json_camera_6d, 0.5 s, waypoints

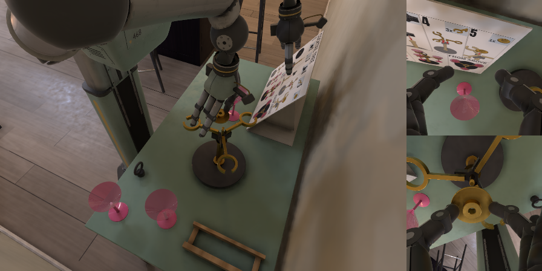R 48 -65 650, -2 60 80, -74 53 -42, 35, tips 0 -28 145, 23 89 140, 0 25 147, -23 80 145. L 279 -231 746, 24 70 67, -28 71 -64, 50, tips 0 35 145, 23 -99 132, 0 -33 146, -23 -102 129. Base. Camera 761, 1 -60 -80
{"right": {"position": [0.048, -0.065, 0.650], "rotation": [0.677, 0.597, -0.430, -0.735, 0.533, -0.418], "gripper": 0.035, "thumb": [0.000, -0.028, 0.145], "index": [0.023, 0.089, 0.140], "middle": [0.000, 0.025, 0.147], "ring": [-0.023, 0.080, 0.145]}, "left": {"position": [0.279, -0.231, 0.746], "rotation": [0.928, 0.034, -0.372, -0.283, 0.714, -0.641], "gripper": 0.050, "thumb": [0.000, 0.035, 0.145], "index": [0.023, -0.099, 0.132], "middle": [0.000, -0.033, 0.146], "ring": [-0.023, -0.102, 0.129]}, "base": [0.000, 0.000, 0.000]}

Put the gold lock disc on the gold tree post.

{"right": {"position": [0.054, -0.050, 0.656], "rotation": [0.678, 0.588, -0.442, -0.735, 0.534, -0.417], "gripper": 0.020, "thumb": [0.000, -0.018, 0.142], "index": [0.023, 0.088, 0.140], "middle": [0.000, 0.010, 0.142], "ring": [-0.023, 0.079, 0.145]}, "left": {"position": [0.279, -0.232, 0.746], "rotation": [0.927, 0.034, -0.372, -0.283, 0.714, -0.640], "gripper": 0.050, "thumb": [0.000, 0.035, 0.145], "index": [0.023, -0.103, 0.128], "middle": [0.000, -0.033, 0.146], "ring": [-0.023, -0.102, 0.129]}, "base": [0.000, 0.000, 0.000]}
